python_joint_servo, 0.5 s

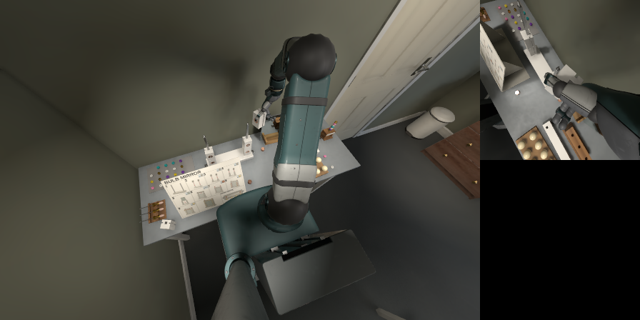R joints 22 37 94 57 -40, 485 -178 399, -66 -16 -73, 68 29 -68, 0, tips 85 74 77, 20 41 113, 5 40 110. Torso joints 875. Base. Head -18 62. Camera 1 153 1028, 45 -14 -88, -31 -95 0
arm.servo_j([0.375, 0.639, 1.637, 0.999, -0.702])
arm.gripper.move(0.000)
arm.move_thumb(0.085, 0.074, 0.077)
arm.move_index(0.020, 0.041, 0.113)
arm.move_middle(0.005, 0.040, 0.110)
torso.move(0.875)
base.move(0.000, 0.000, 0.000)
head.move(-0.312, 1.082)

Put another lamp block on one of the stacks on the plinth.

arm.servo_j([0.322, 0.658, 1.562, 1.028, -1.025])
arm.move_thumb(0.065, 0.086, 0.078)
arm.move_index(0.020, 0.040, 0.112)
